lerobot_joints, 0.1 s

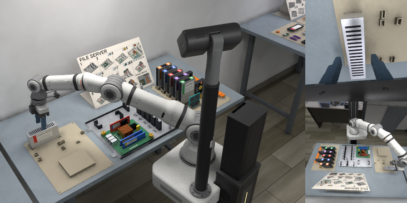R joints -30 64 37 7 74 125, 711 403 111, 1 14 -99, -99 12 0, 56. Torso joints 508. Base. Camera -610 945 1208, 57 -57 -59, -71 -70 -1
{"j1.pos": -29.9, "j2.pos": 64.0, "j3.pos": 37.1, "j4.pos": 6.8, "j5.pos": 74.3, "j6.pos": 125.4, "grip.pos": 51, "t1.pos": 508.0, "forward.pos": 0.0, "left.pos": 0.0, "turn_left.pos": 0.0}

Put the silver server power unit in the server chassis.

{"j1.pos": -29.9, "j2.pos": 64.5, "j3.pos": 37.8, "j4.pos": 6.9, "j5.pos": 73.1, "j6.pos": 125.2, "grip.pos": 51, "t1.pos": 508.0, "forward.pos": 0.1, "left.pos": 0.0, "turn_left.pos": 0.0}
